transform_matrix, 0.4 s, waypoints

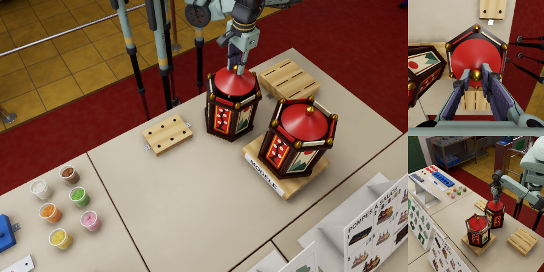R 570 -246 290, 0 0 -100, -96 28 0, 23. Base. Camera 893 -842 902, -33 44 -84, 78 62 2
matrix: -0.284 -0.959 -0.002 0.570 -0.959 0.284 0.004 -0.246 -0.003 0.003 -1.000 0.290; gripper: 0.023
base: 0.000 0.000 0.000

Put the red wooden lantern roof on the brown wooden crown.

matrix: -0.283 -0.959 -0.005 0.569 -0.959 0.283 -0.002 -0.247 0.003 0.005 -1.000 0.286; gripper: 0.000
